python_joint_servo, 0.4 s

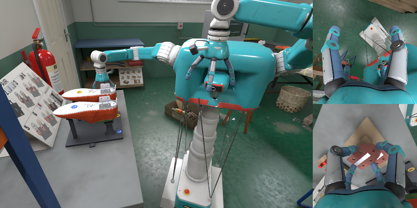R joints -56 57 58 112 -100 96 129, 91 -655 66, 0 0 -100, 86 51 0, 49, tips 0 -32 122, 40 0 123, 0 30 122, -40 0 123. L joints 121 23 -70 82 -61 97 -2, 350 -56 326, 0 0 -100, 0 -100 0, 126, tips 0 73 123, 73 0 123, 0 -73 123, -73 0 123. Torso joints 411. Base. Camera 906 -83 535, -83 -23 -51, -28 96 2
right.servo_j([-0.973, 0.989, 1.004, 1.951, -1.754, 1.677, 2.251])
right.gripper.move(0.049)
right.move_thumb(0.000, -0.032, 0.122)
right.move_index(0.040, 0.000, 0.123)
right.move_middle(0.000, 0.030, 0.122)
right.move_ring(-0.040, 0.000, 0.123)
left.servo_j([2.110, 0.401, -1.220, 1.429, -1.072, 1.695, -0.032])
left.gripper.move(0.126)
left.move_thumb(0.000, 0.073, 0.123)
left.move_index(0.073, 0.000, 0.123)
left.move_middle(0.000, -0.073, 0.123)
left.move_ring(-0.073, 0.000, 0.123)
torso.move(0.411)
base.move(0.000, 0.000, 0.000)

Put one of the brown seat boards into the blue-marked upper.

right.servo_j([-0.971, 1.169, 1.236, 1.995, -1.565, 1.867, 2.448])
right.gripper.move(0.046)
right.move_thumb(0.000, -0.031, 0.122)
right.move_index(0.030, 0.000, 0.121)
right.move_middle(0.000, 0.029, 0.121)
right.move_ring(-0.030, 0.000, 0.121)
